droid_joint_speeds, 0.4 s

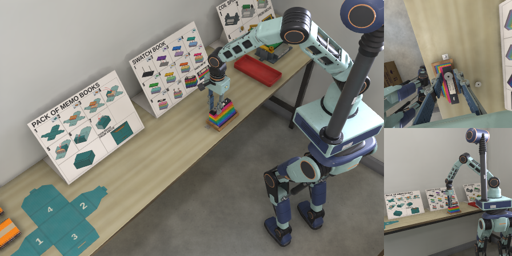R joints -72 42 -27 100 27 44 98, 346 398 96, 0 1 -100, 93 38 0, 34. Torso joints 383. Base. Camera -642 998 1292, 59 -29 -76, -45 -89 -1

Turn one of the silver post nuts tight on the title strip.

[0.38, -0.09, 0.51, -0.01, -0.51, -0.08, -1.73, 0.76, 0.000, 0.000, 0.000, 0.000]
